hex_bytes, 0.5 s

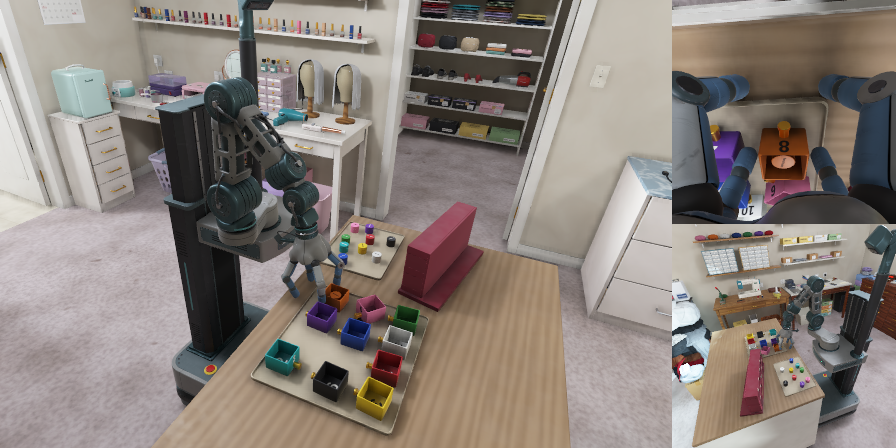R -20 706 879, 17 98 -9, 94 -13 31, 95, tips 0 -57 157, 57 0 158, 0 57 158, -57 0 157. Base. Camera 744, 2 50 87, 100 -5 0

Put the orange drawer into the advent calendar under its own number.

8008018058008008007ED8008568017908007FA8007907FA8748007FE800800800
